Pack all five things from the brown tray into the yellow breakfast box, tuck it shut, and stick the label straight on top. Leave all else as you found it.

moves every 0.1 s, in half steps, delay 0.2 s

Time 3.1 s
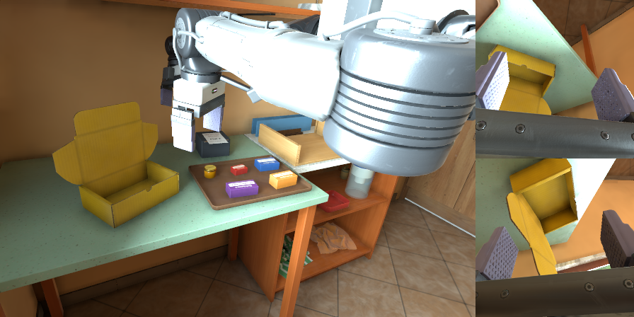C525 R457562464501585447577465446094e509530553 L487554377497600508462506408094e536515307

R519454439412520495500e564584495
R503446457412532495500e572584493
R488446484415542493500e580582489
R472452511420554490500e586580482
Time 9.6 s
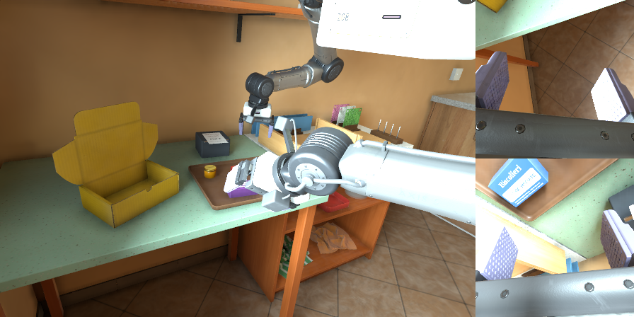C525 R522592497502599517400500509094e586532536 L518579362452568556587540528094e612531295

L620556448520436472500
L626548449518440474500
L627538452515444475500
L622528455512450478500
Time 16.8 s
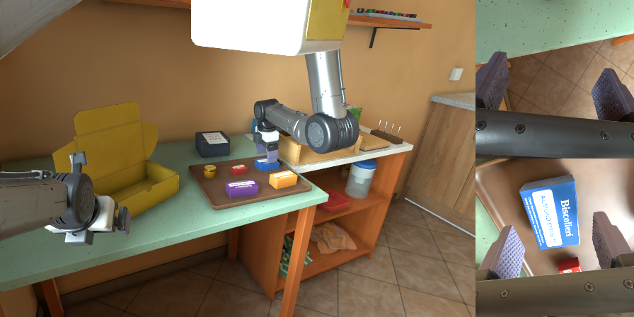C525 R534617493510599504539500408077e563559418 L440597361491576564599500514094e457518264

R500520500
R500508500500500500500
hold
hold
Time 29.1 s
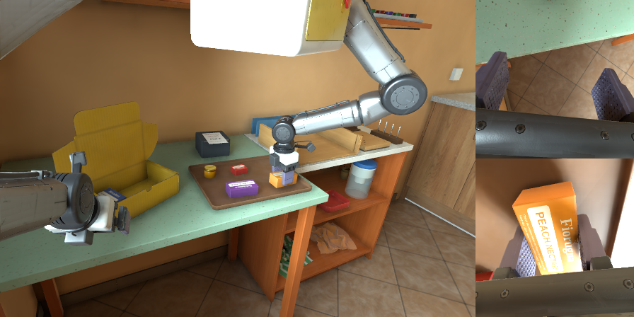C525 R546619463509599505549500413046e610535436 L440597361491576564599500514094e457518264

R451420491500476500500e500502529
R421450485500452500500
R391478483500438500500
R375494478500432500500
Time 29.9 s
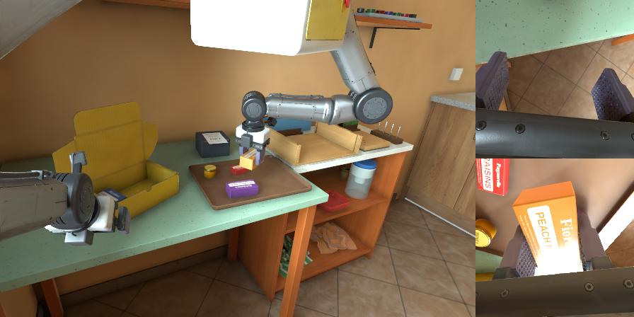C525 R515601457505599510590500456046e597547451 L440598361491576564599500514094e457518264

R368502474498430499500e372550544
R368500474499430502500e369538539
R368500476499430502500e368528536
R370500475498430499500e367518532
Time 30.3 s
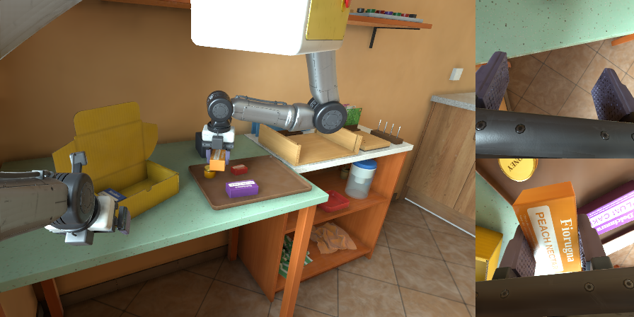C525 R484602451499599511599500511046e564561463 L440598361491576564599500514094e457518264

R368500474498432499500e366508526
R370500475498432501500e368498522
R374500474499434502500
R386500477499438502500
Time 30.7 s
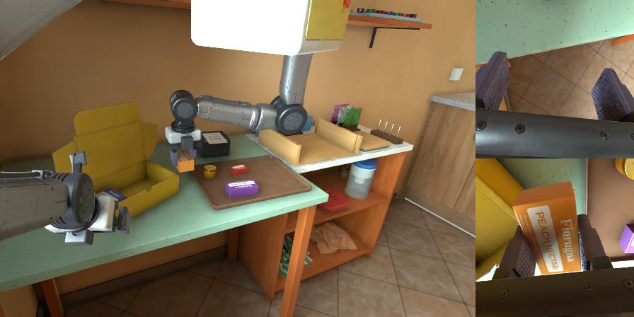C525 R457602446495599509582499557046e537563469 L440597361491576564599500514094e457518264

R410498482500452500500
R439498488498468499500
R471500492498484501500
hold
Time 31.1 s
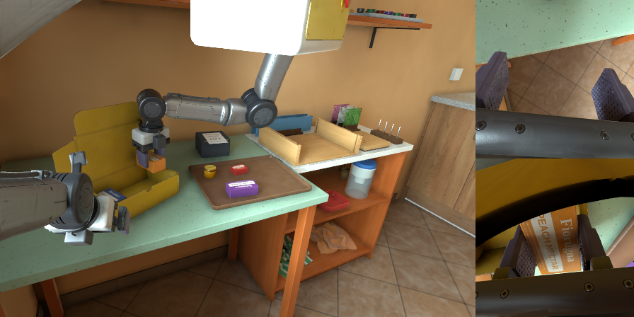C525 R438602442492599507557499582046e518560470 L439597361491576564599500514094e457518264

R500500500500500500500
hold
hold
R498516501
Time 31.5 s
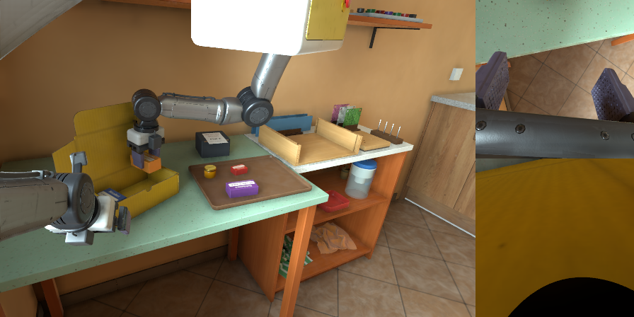C525 R437602442492599506555500584046e516560470 L440597361491576564599500514094e457518264

R495536503
R493552504
R491556504
R495554503
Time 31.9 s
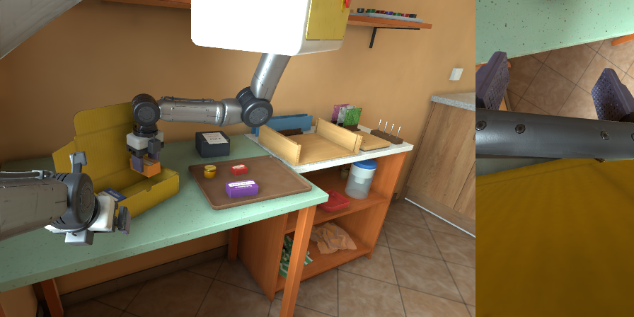C525 R436608442492599506555500584046e516560469 L440597361491576564599500514094e457518264

R498548501
R500542500
R500536500499498502510
R500520500499498502504
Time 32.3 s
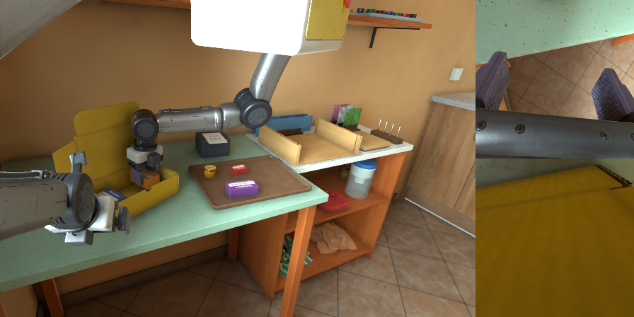C525 R435618443492599506555500584046e515561467 L440597361491576564599500514094e457518264

R500508500500500500500
R500502500
hold
hold
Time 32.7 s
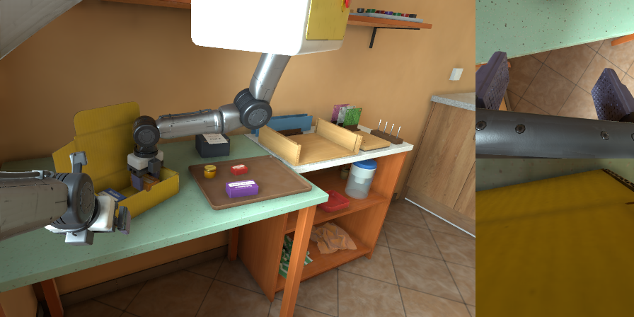C525 R435622443491599506555500584050e515561466 L440597361491576564599500514094e457518264

hold
R502480499
R505456497e506498516
R507422496
R515404498500498500508
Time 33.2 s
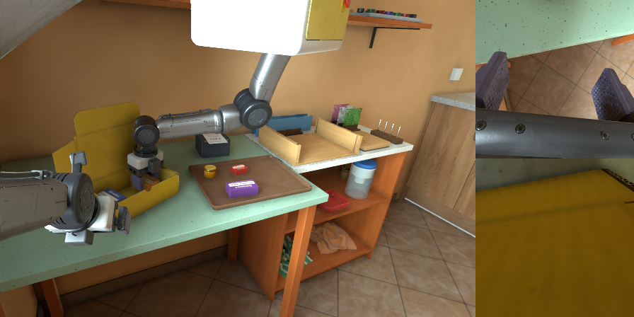C525 R435619442491599505555500584050e516561467 L440597361491576564599500514094e457518264

R541414509500486500500
R571442528501470498500
R597478547501456498500
R610504559500448500500
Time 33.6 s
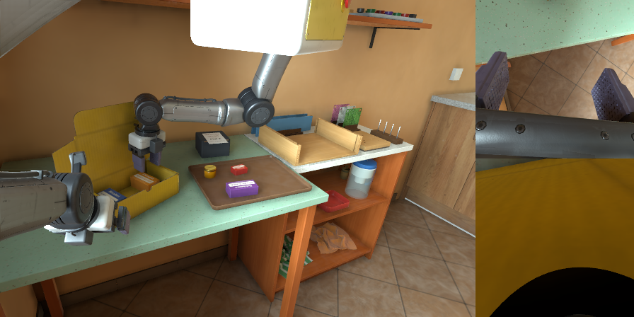C525 R441602443490599505549500587050e523560475 L439597361491576564599500514094e457518264

R618518561500446500500e606460597
R618518561501446498500
R616516563501446498500
R616516563498444499500
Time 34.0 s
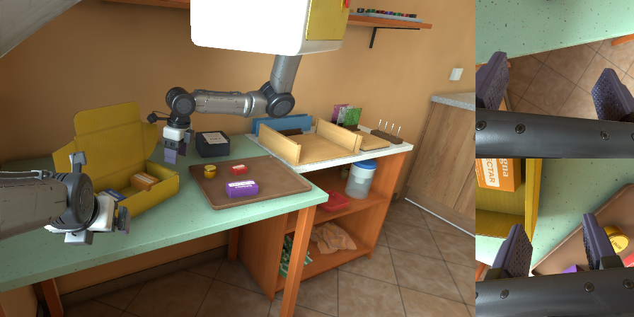C525 R460602453489599502520500598058e538555490 L440597361491576564599500514094e457518264

R617518563498444499500
R617518563500446500500
R610516559500448500500
R602514553500452500500
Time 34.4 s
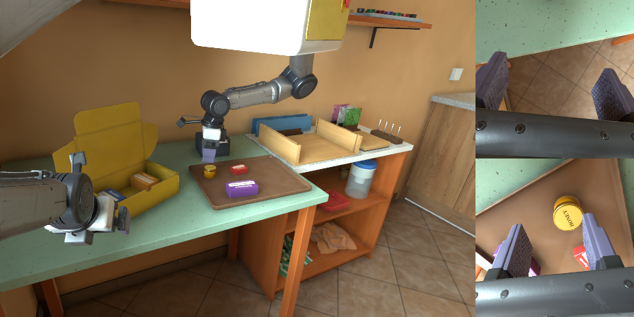C525 R484605466489599498480500598058e558541507 L440597361491576564599500514094e457518264

R580510542501464498500
R554508529501474498500
R525504513
R509502505500496500500
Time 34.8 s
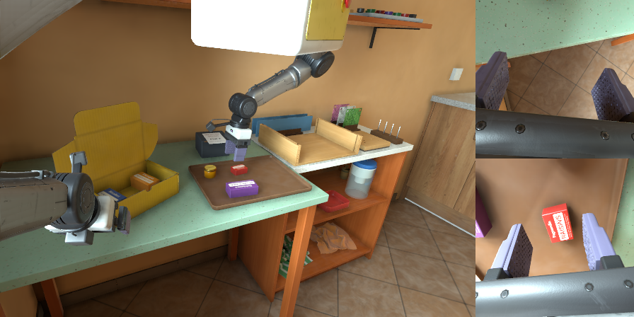C525 R505608478491599495449500586058e571524517 L440598361491576564599500514094e457518264

hold
hold
R498516499
R498532499
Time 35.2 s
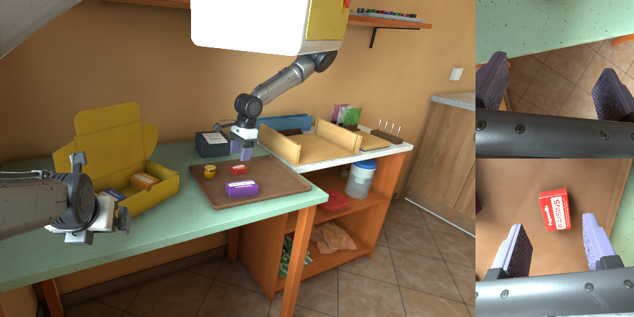C525 R508609480491599494444500583058e573521519 L440597361491576564599500514094e457518264

R501548498
R502552501
R500550500
R499540502500500500473
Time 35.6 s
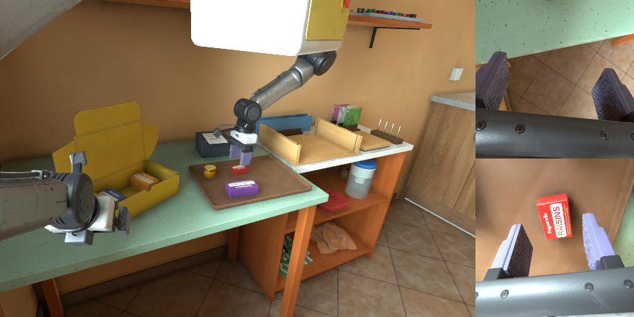C525 R508614480491599494444500583058e572524517 L440597361491576564599500514094e457518264

R500522500
R500508500
hold
hold
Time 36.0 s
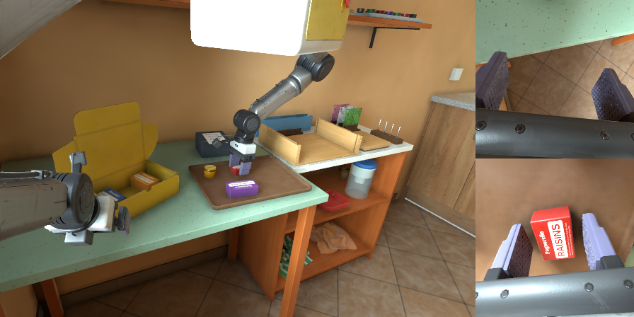C525 R508623480491599494444500583053e570529514 L440597361491576564599500514094e457518264

hold
hold
hold
R500500500500500500494
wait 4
R500476500
R498448499
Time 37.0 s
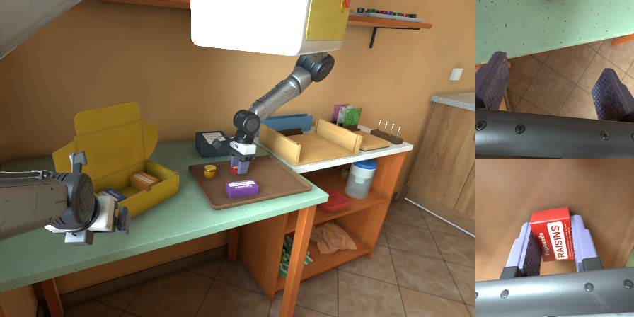C525 R508623479491599494444500583035e570529514 L440597361491576564599500514094e457518264

R488416497
R470402488500504500500
R436424468500526500500
R406460449500550500500
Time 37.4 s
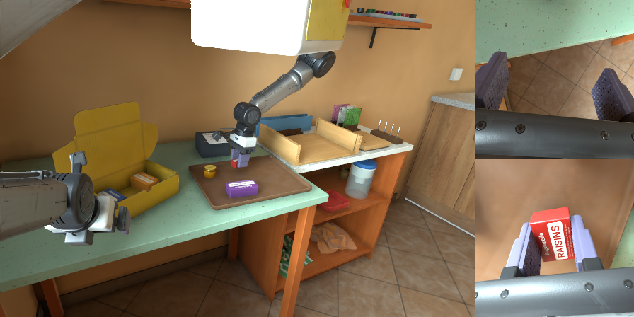C525 R507611479491599495445500583035e571523518 L440598361491576564599500514094e457518264

R381490434498562499500e424600444
R373500434500562500500
R368500435500560500500
R371500434500560500500
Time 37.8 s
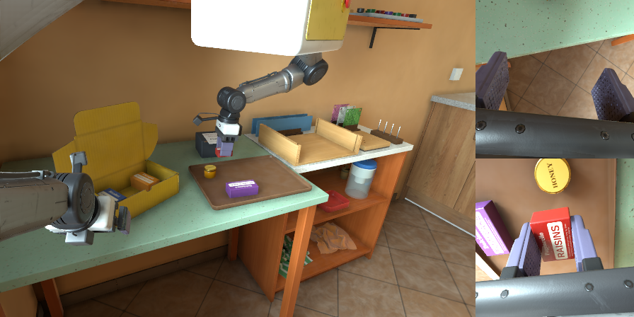C525 R491603470490599497470500595035e563534512 L440597361491576564599500514094e457518264

R371502432500560500500
R371502432501560502500
R377500435501558502500
R384500439502554501500
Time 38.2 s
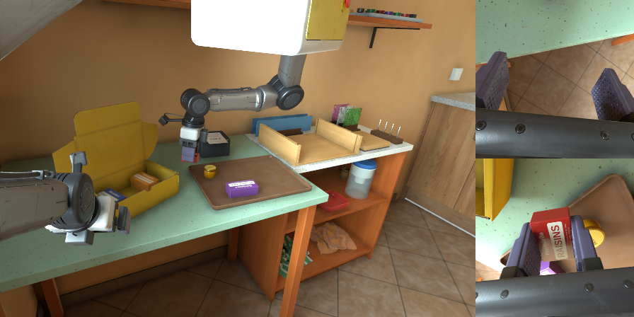C525 R461603455490600501518500598035e535556488 L440597361491576564599500514094e457518264

R409500452500542500500
R439500467500530500500
R471500486
hold
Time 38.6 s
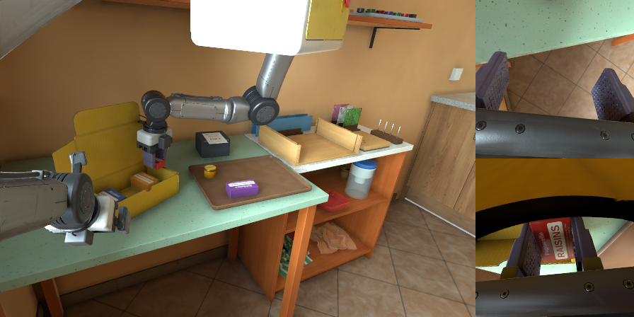C525 R439603443491600505551500586035e518560471 L439597361491576564599500514094e457518264

R499500502499500502500
hold
hold
R498514501
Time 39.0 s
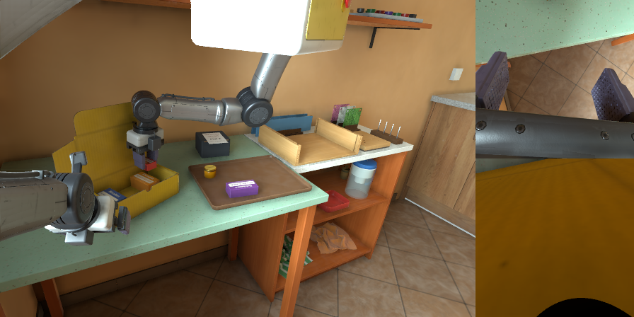C525 R437603442491599505555500584035e517560470 L440597361491576564599500514094e457518264

R493526504
R491536504
R493538502
R496536501e494498500
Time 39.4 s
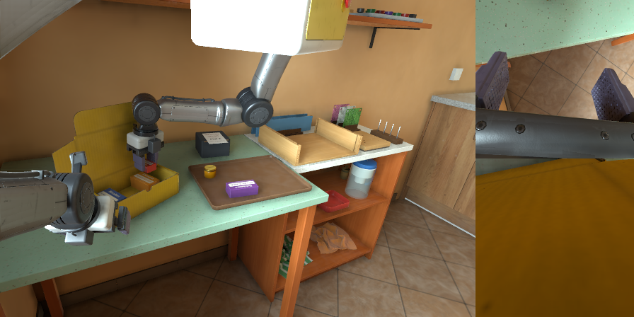C525 R436606442491599505555500584035e517560469 L440597361491576564599500514094e457518264

R499530502500500500510
R499518502500500500505
hold
hold
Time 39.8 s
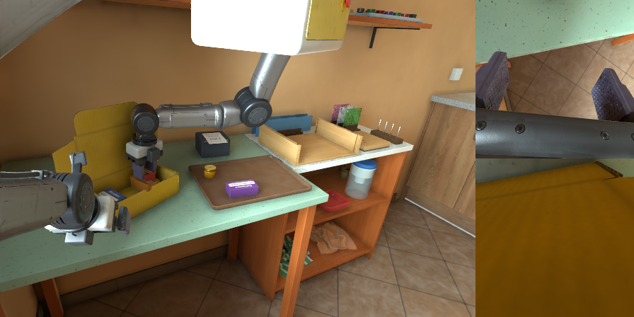C525 R435614443491599505555500584035e515560469 L440597361491576564599500514094e457518264

hold
hold
hold
hold
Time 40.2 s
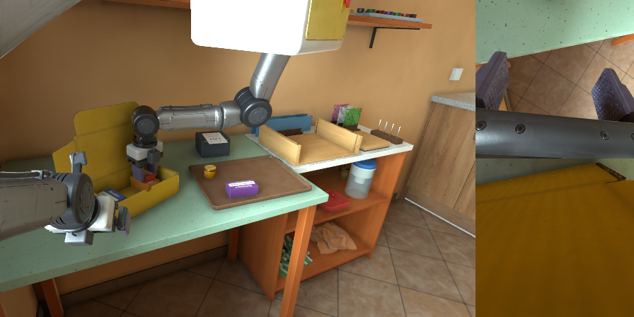C525 R435614443491599505554500584040e515560469 L440597361491576564599500514094e457518264

R502480499
R507458496500500500530
R522432494500498500500
R545426494500494500500
R580452497502476501500
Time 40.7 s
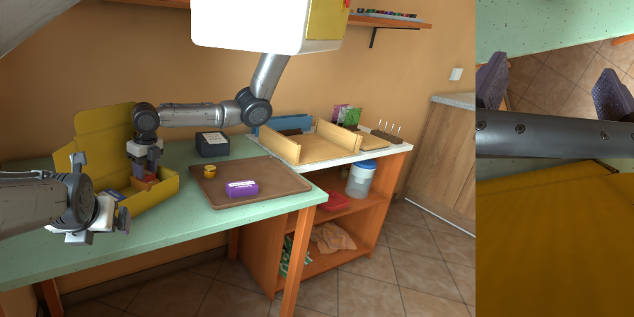C525 R436610442491599505555501584040e516560469 L440597361491576564599500514094e457518264

R609490503502458499500
R629514506501450498500
R631518507499450498500
R633520507498450499500e601468569
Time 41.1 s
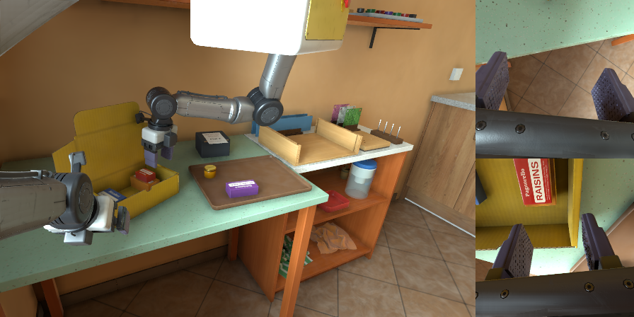C525 R453601442490599504537500593065e533560480 L440597361491576564599500514094e457518264

R631520507500450500500e597460568
R633520507500452500500e593454563
R631518505501452498500
R627518506501454498500
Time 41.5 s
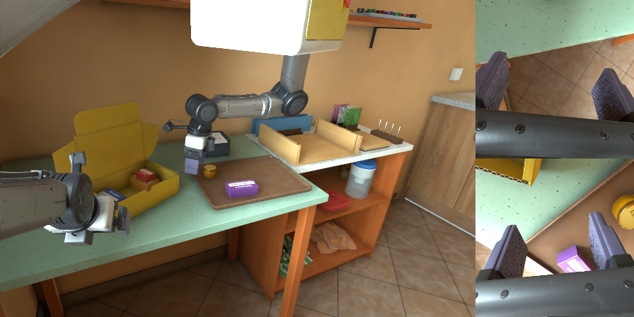C525 R481605443489599500502500600070e554552493 L440597361491576564599500514094e457518264

R614516506500458500500
R588512505498468499500
R560508502498478499500
R529504500500488500500
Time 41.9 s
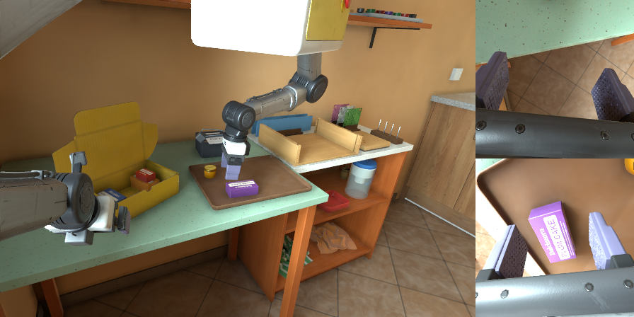C525 R503608445490599498474499596070e566544501 L440597361491576564599500514094e457518264

R510502501
hold
hold
R500514500
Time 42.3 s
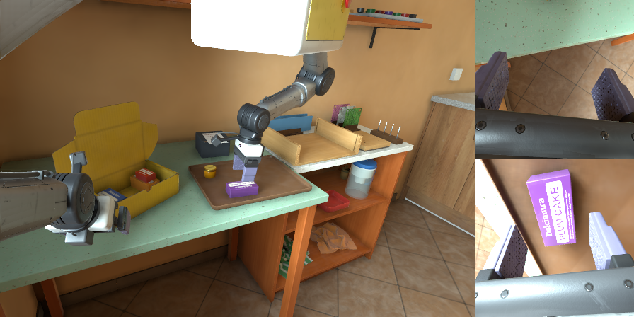C525 R511609445490599496463500593070e570540503 L440597361491576564599500514094e457518264

R498528499
R499542498
R501548498500502500500
R500546500
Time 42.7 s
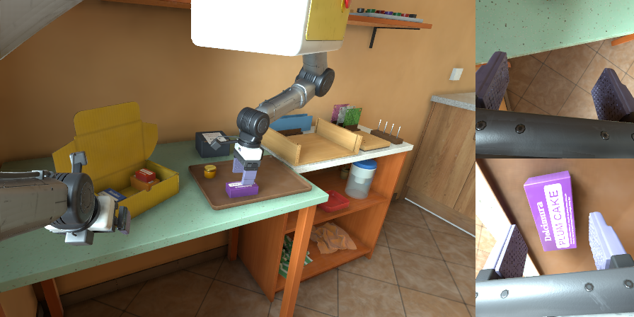C525 R511614445490599496464500593070e570541502 L440597361491576564599500514094e457518264

R500536500500502500473
R498520499
hold
hold
